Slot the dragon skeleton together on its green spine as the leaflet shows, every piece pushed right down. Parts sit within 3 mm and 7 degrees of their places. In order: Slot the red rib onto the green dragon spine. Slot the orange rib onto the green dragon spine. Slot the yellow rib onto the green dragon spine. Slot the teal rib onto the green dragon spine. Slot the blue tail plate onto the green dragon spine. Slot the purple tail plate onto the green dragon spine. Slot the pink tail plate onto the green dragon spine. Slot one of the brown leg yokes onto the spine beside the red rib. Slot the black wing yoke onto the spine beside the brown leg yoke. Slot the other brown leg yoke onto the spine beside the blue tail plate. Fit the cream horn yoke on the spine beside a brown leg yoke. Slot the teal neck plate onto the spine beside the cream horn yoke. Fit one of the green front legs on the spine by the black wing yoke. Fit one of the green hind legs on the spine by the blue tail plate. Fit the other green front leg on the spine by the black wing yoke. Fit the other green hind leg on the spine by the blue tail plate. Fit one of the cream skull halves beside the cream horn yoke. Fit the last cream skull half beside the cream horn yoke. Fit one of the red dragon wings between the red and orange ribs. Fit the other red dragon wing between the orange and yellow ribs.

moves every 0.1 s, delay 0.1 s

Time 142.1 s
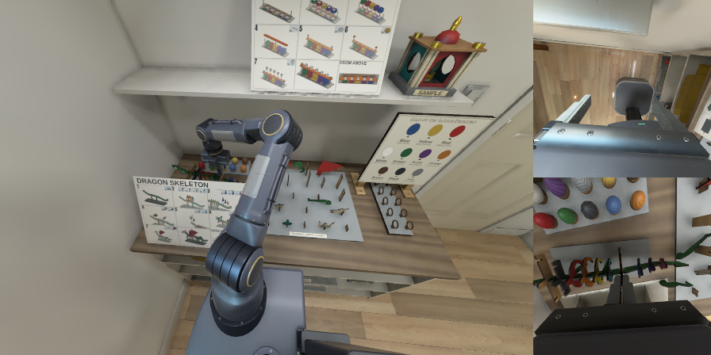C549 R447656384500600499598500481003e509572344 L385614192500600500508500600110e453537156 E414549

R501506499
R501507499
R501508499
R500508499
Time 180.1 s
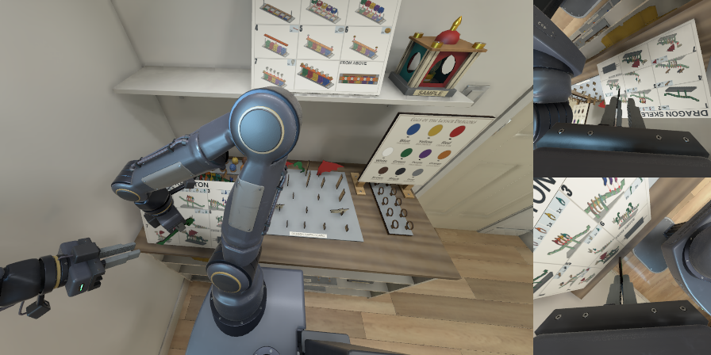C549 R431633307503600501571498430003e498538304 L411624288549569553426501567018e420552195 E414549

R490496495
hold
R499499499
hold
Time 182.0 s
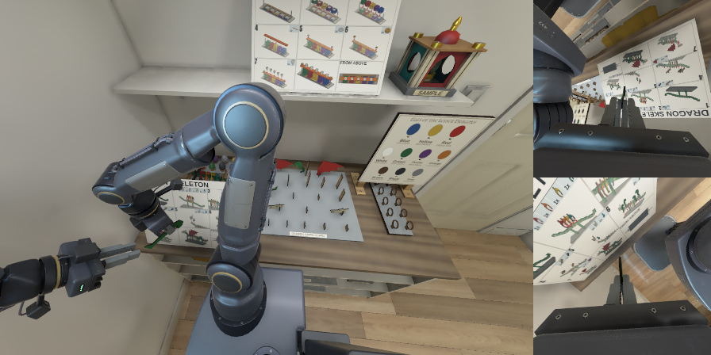C549 R426632304502600501573499432003e494537305 L412624288549569553426501567018e420552195 E414549

L502506505
L505507505
L508509506
L509510507
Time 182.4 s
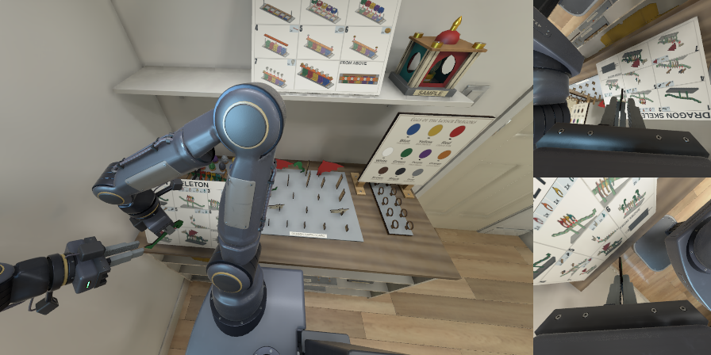C549 R426632304502600501573499432003e494537305 L412627290550568553426501567018e419554197 E414549

L509511508
L509511508
L507508506
L505504502
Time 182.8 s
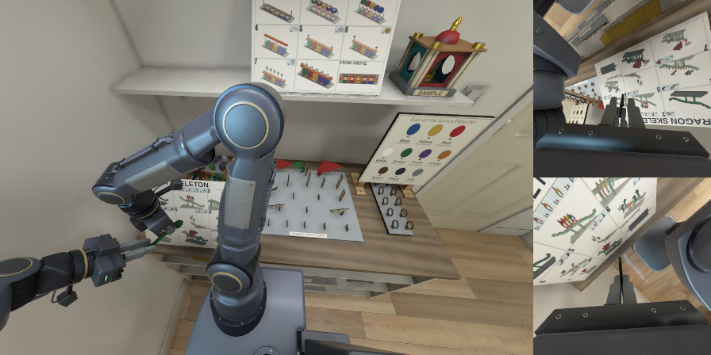C549 R426632304502600501573499432003e494537305 L416632294550568553426501567018e418556200 E414549

L502501500
hold
L501499499500500500482
hold
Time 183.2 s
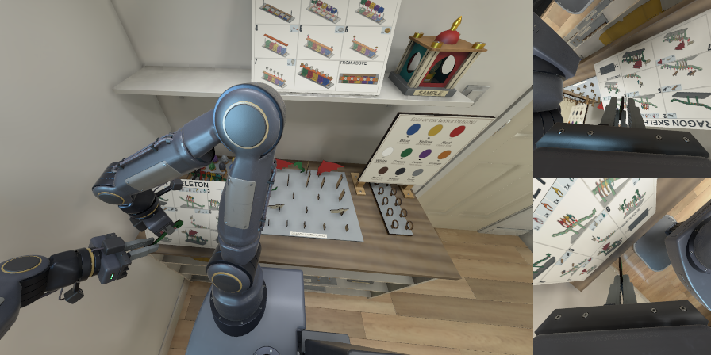C549 R426632304502600501573499432003e494537305 L417633295550568553426501567018e418556201 E414549

hold
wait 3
R501499499500500500515
hold
hold
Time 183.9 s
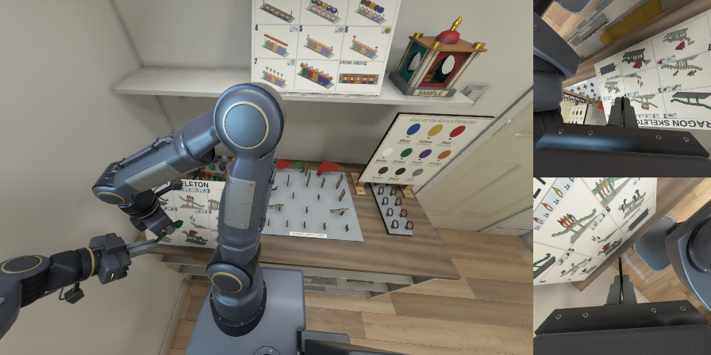C549 R426632304502600501574499432003e494537305 L417633295550568553426501567003e418556201 E414549

hold
hold
hold
R501493499
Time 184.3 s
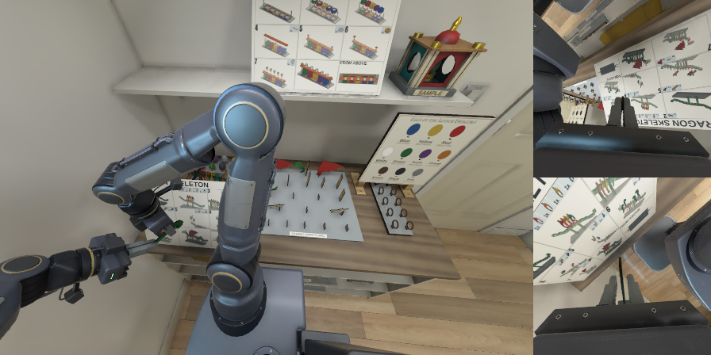C549 R426632304502600501573499432018e494537305 L417633295550568553426501567003e418556201 E414549

R502480498500499500500
R502469499497499502500 L502499500501500499500
R502465501492500505500 L503497502503499496500
R501468506488502506500 L503495505506498493500
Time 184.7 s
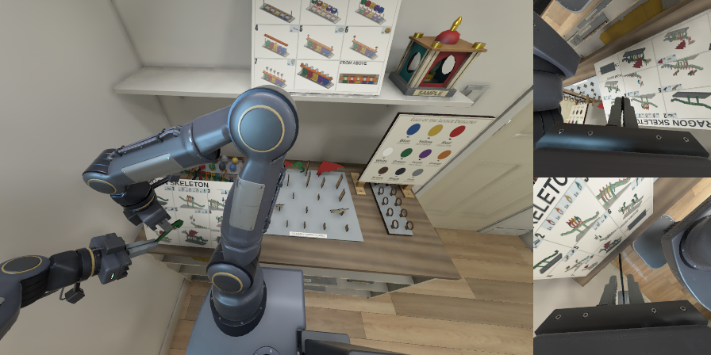C549 R426622305500600497574498433018e499538304 L417633295551567554426501567003e417556201 E414549

R501472510486502507500 L502494508509498490500
R502476514485502508500 L501494510511498487500
R503479517484502508500 L502494511511498486500
R502481519484502508500 L502494511511498486500
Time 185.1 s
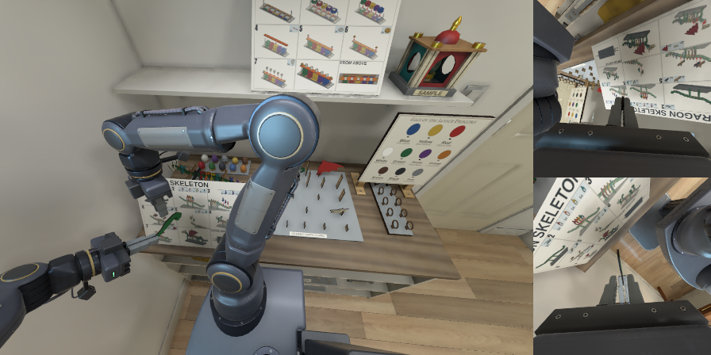C549 R426612309490597479573493432018e506539302 L418631299557553562425504566003e411562199 E414549

R501483519485501508500 L502494510511498486500
R500485518486501509500 L502493510511498486500
R499486517487501508500 L501493510511498486500
R499488515488501507500 L501493509511499487500
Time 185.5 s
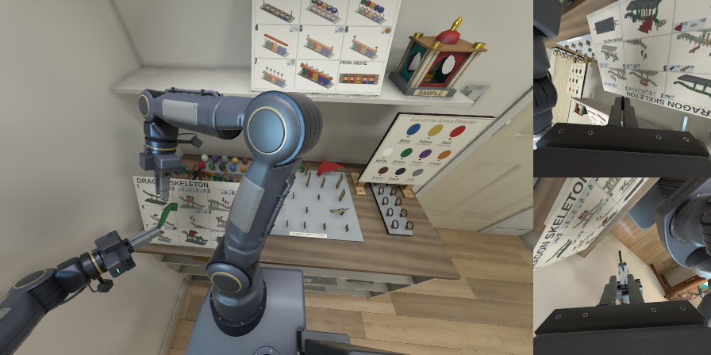C549 R426604318477588457573486433018e505539301 L418629304564529571424510565003e403573198 E414549

R498491512490501506500 L501494508510499487500
R498495507494501504500 L501495506508500489500
R498500501 L500496505507500491500
R499502497 L501496504505500493500
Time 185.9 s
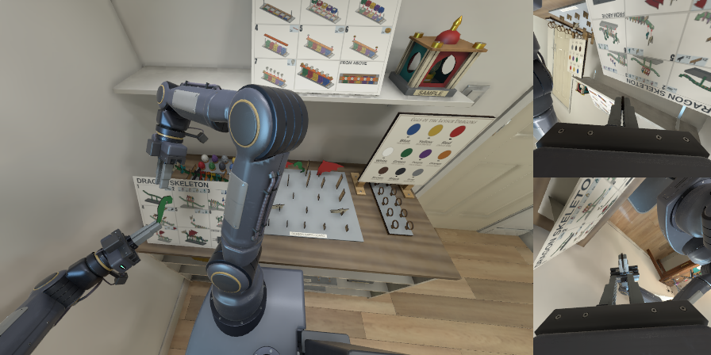C549 R425600324469578445573483434018e500538303 L418626308567504574426516566003e397584198 E414549

R500501497500500500500 L501498502503500496500
L501498500502500498500
hold
hold
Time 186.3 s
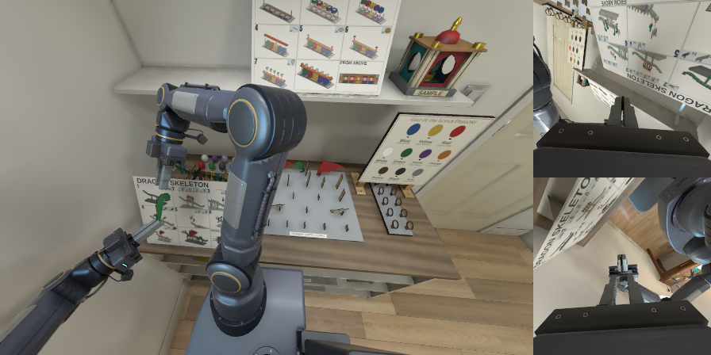C549 R425601323469578445573483434018e499538303 L418625309567497574427517566003e395589199 E414549

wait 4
R499506494500500501500
R496513489
R495516486
R495515487
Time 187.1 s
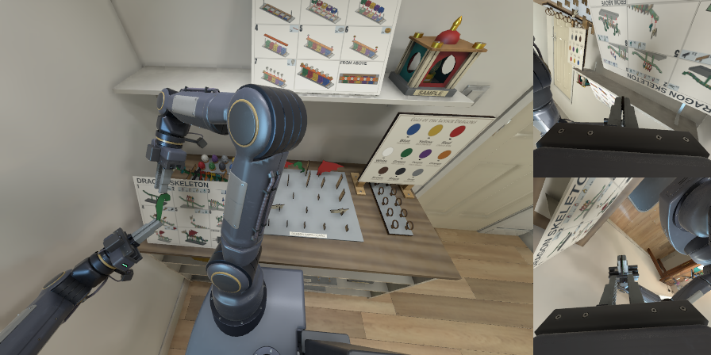C549 R423604321468577445573483434018e499538303 L418626309567497574427517566003e395589199 E414549

R494515488
R495514488
R497510491
R499505495
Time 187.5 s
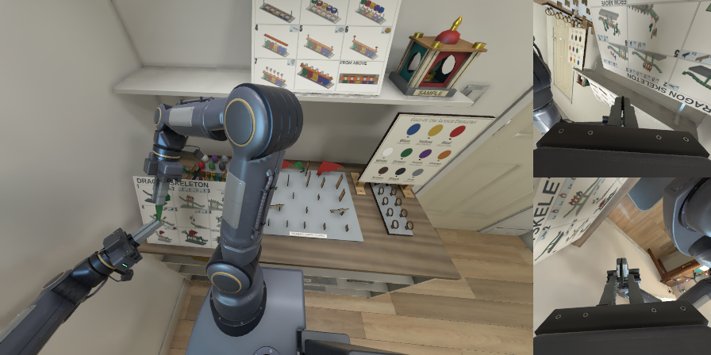C549 R421611316468577445573483434018e498538304 L418626309567497574427517566003e395589199 E414549

hold
hold
R501499499500501500482
hold
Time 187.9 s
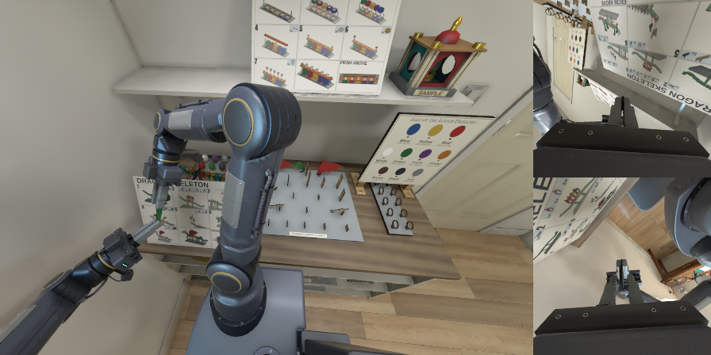C549 R420613315468577445573483434018e497538304 L418626309567497574427517566003e395589199 E414549

hold
hold
hold
hold
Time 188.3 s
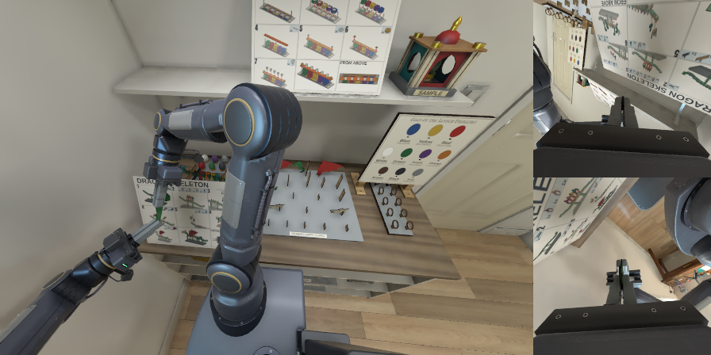C549 R420613315468577445573483433004e498538304 L418626309567497574427517566003e395589199 E414549

L501499499500500500515
hold
hold
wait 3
L498499495
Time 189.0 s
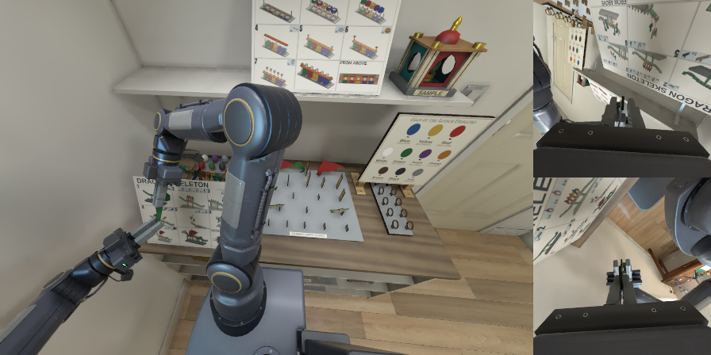C549 R420613315468577445573483433004e498538304 L418625309567497574427517566018e395589199 E414549

L493500488
L486500481
R501499498 L482500477
R498496504501501500500 L482500477
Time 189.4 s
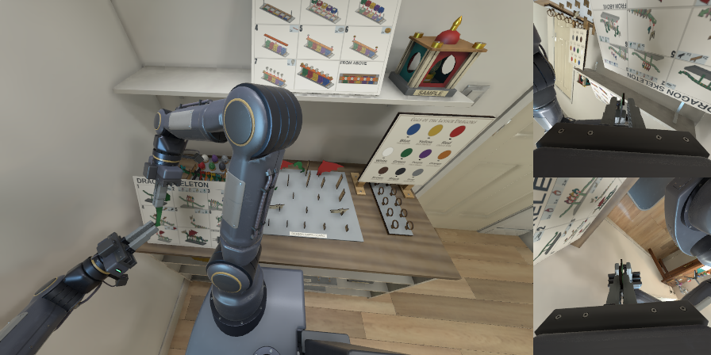C549 R420613315468577445573483433004e498538304 L416626306567497574427517566018e394589196 E414549

R494491514504503499500 L486500481
R489486526507507499500 L489499486
R484483536509510499500 L493499491
R481482542510513499500 L497500495
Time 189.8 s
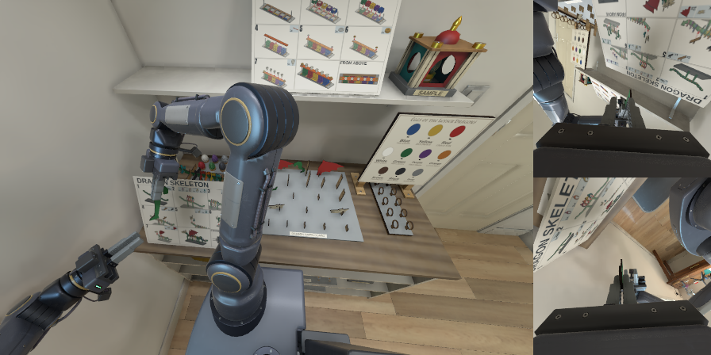C549 R417609321466581451569486429004e496537304 L408626297567497574427517566018e393588190 E414549

R481484544510514498500 L500500498
R483487546510514498500
R484492547510514498500
R487501549509515498500
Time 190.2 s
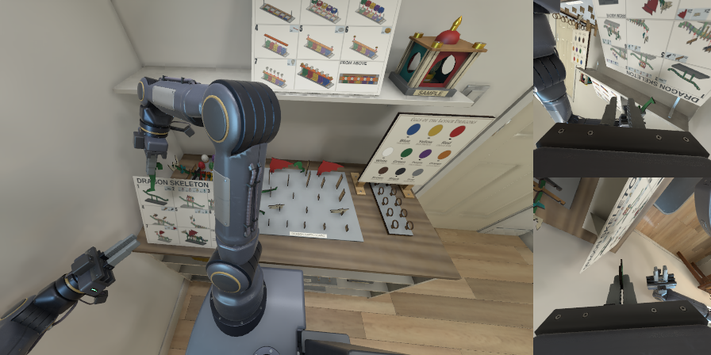C549 R409603341461587471553495415004e489537306 L407626296567497574427517566018e393589190 E414549

R492511547508515497500
R495519546507515496500
R497524544507514496500
R498527544508514496500
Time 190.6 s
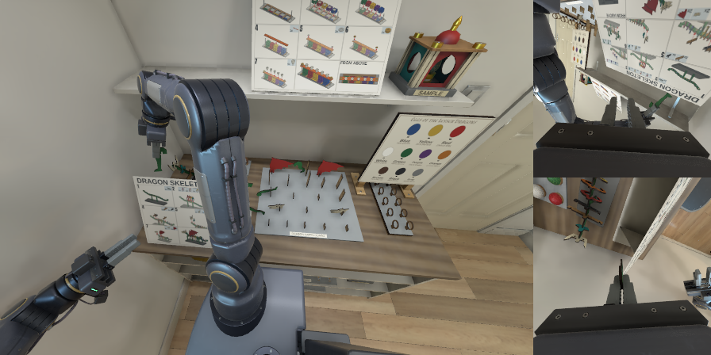C549 R404607363461592490533504406004e477538309 L407626296567497574427517566018e393589190 E414549

R499529543509515497500
R499530540508515499500
R500532540507515500500
R501532538505514500500
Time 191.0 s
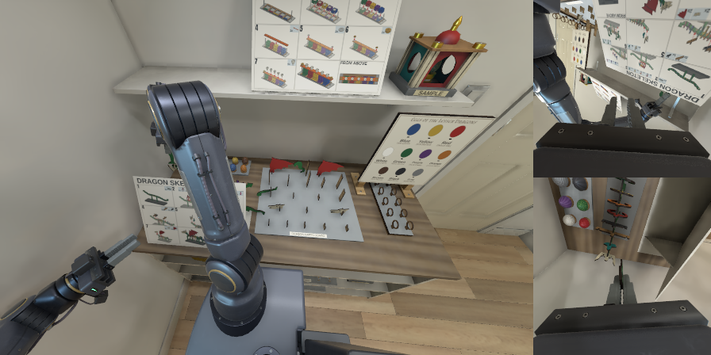C549 R404618379465594507515512402004e465541314 L407626296567497574427517566018e393589190 E414549

R503534535501513500500
R504538529497512499500
R503543523494510496500
R502544516492508494500
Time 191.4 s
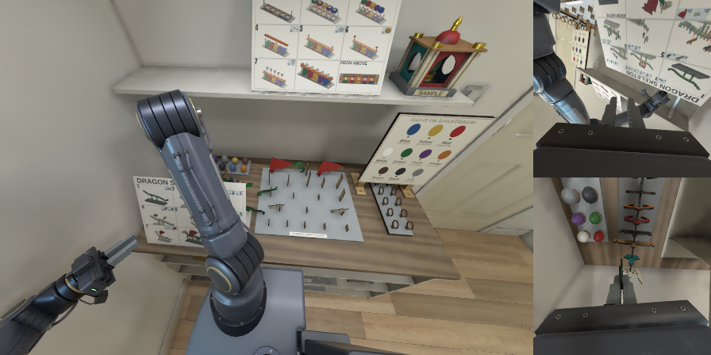C549 R404635397469594516493515401004e453549322 L407626296567497574427517566018e393589190 E414549

R501541510492506494500
R501536506492505494500e477532518
R502528503493504495500e481528514
R502520500495502497500
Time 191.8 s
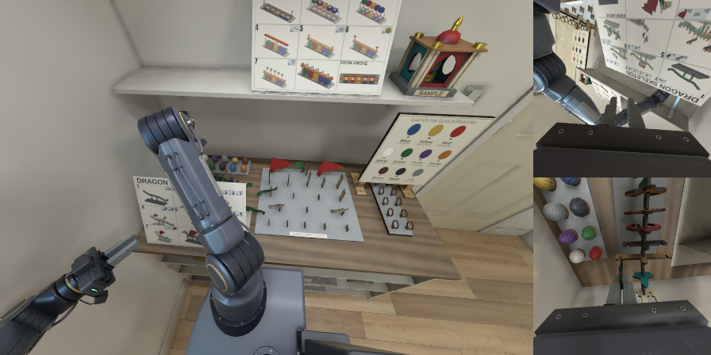C549 R405654403480598507483504401004e442563332 L407626296567497574427517566018e394588189 E414549

R502512499
R501506499
hold
hold
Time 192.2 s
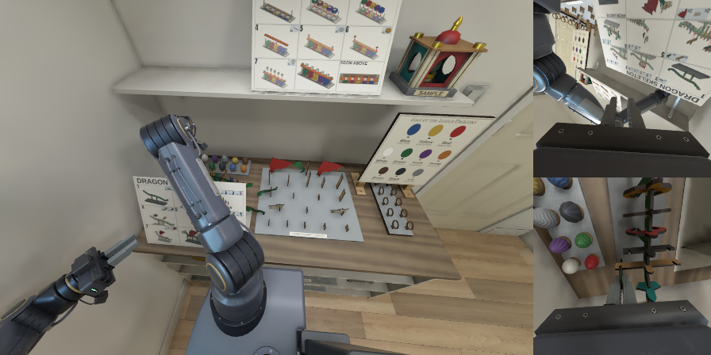C549 R405661404482598503482500402004e439569335 L407626296567497574427517566018e393588189 E414549

hold
hold
hold
R501498499
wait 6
R502501499498501500500
R503504499497501500500
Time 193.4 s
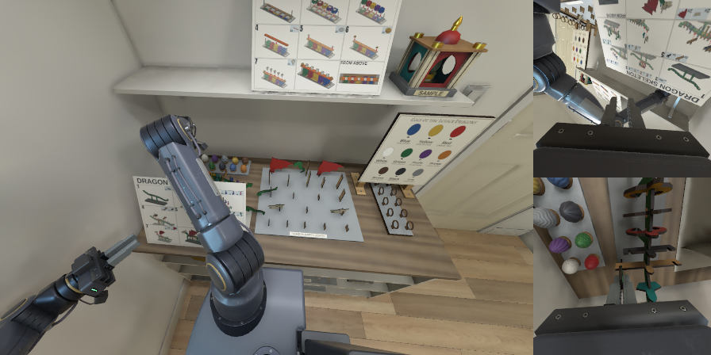C549 R405661404482598503482500402004e439569335 L407626296567497574427517566018e393589189 E414549

R502507499 L501499499
R501508499499500500500
R500507498
R501506498
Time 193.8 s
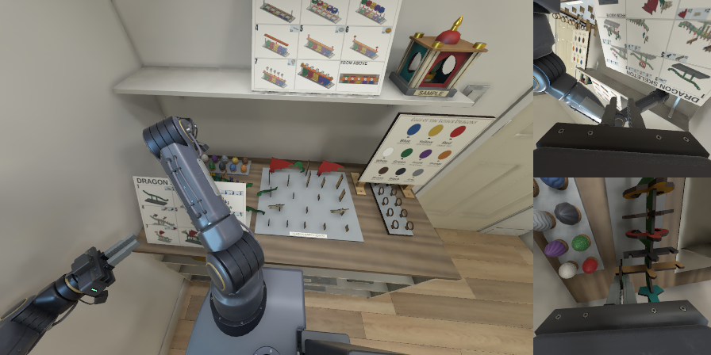C549 R405664404483598500481497402004e439571337 L407626296567497574427517566018e393588189 E414549

R501505498498500500500
R501504499497500501500
R501504499497500501500
R501503499
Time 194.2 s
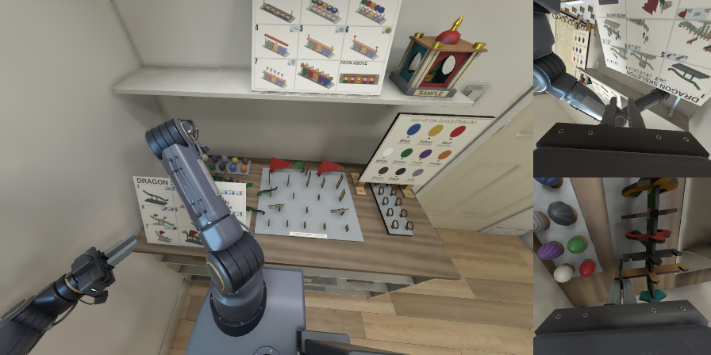C549 R405666403483598498481494402004e439574339 L407626296567497574427517566018e394588189 E414549

R501503499501500500500
R501502499502500500500
R501501499503500499500
R501500499503500499500
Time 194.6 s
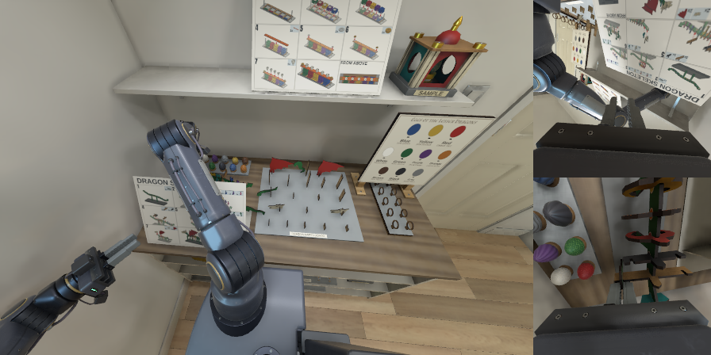C549 R405669403482598497481494402004e439574339 L407626296567497574427517566018e394588189 E414549

R501499499503500500500
R501499499502500500500
hold
hold
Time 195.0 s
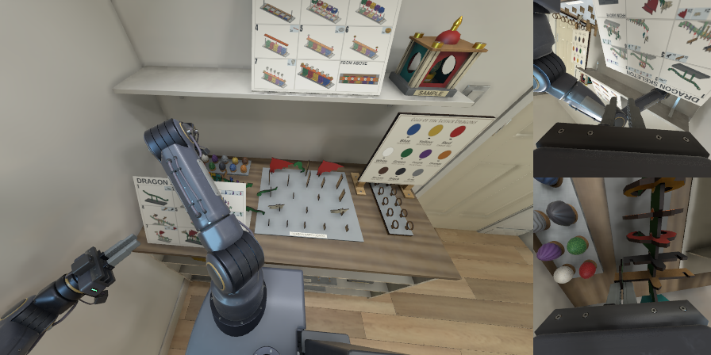C549 R405669403483598501481498402004e438573338 L407626296567497574427517566018e393589189 E414549

R501499499500500500510
R501498499500500500509
hold
hold
hold
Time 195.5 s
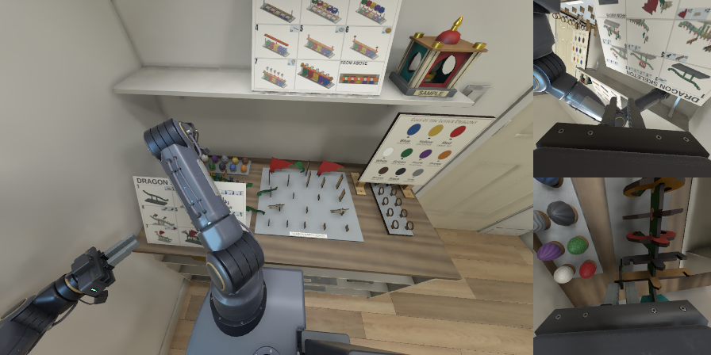C549 R405668403483599501481498402013e438573338 L407626296567497574427517566018e394588189 E414549

hold
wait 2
R500486499
R501473498
R504464497500498501500
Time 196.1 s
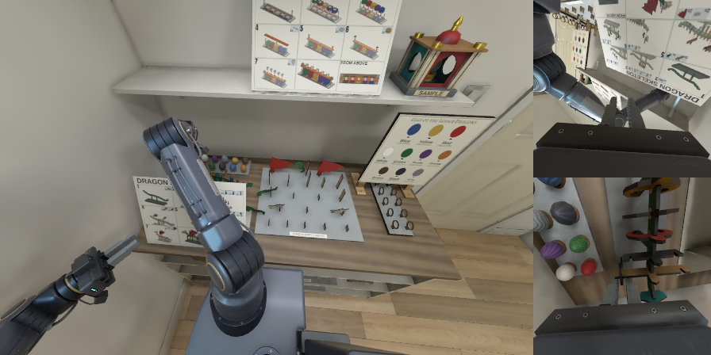C549 R405666403483599501481498402013e439572337 L407626296567497574427517566018e394588189 E414549

R508461494498496502500
R519466486496495503500
R532475478495494504511
R540487473494496504500
